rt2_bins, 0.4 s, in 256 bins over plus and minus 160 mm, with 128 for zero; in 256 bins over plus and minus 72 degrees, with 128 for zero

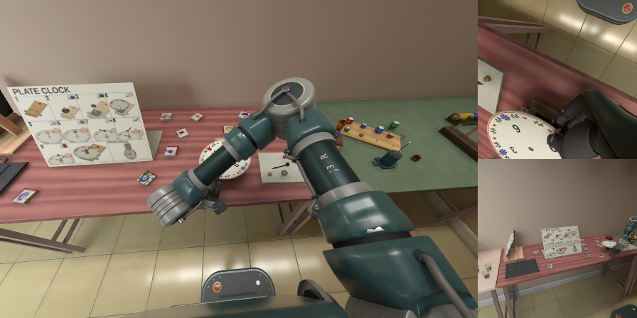R 425 39 77, 92 -34 -19, -24 -9 -97, 0, tips 16 39 124, 21 53 126, 2 50 124, -13 47 121, -28 49 109. Base. Head -5 52. Camera 128 -7 541, 62 -5 -79, -8 -100 0

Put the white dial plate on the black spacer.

0 128 129 115 128 127 128 255 127 128 128 128 128 127 128 128 128 128 127 128 128 128 128 128 128 128 128 128
